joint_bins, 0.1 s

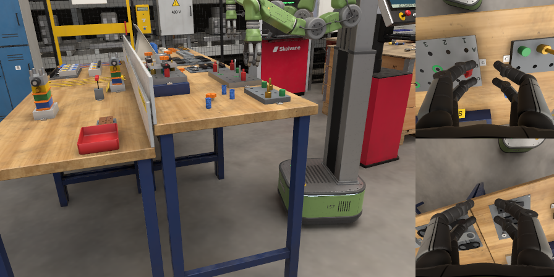R joints 26 9 87 21 109 161 -7, 511 -407 1071, 0 0 -100, 0 100 0, 36, tips 18 -26 146, 18 26 147, -18 26 147, -18 -26 147. L joints 11 -23 86 57 66 -158 -25, 467 283 992, 3 5 -100, -16 99 4, 30, tips 18 23 147, 18 -23 147, -18 -23 147, -18 23 147. Torso joints 743. Base. Camera 666 1796 1225, 1 -93 -37, -100 0 -4

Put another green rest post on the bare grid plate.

128 128 128 128 128 128 128 72 128 128 128 128 128 128 128 128 128 128 128 128 142 134 127 121 137 121 102 62 128 128 128 128 128 128 128 128 128 128 128 128 128 128 128 128
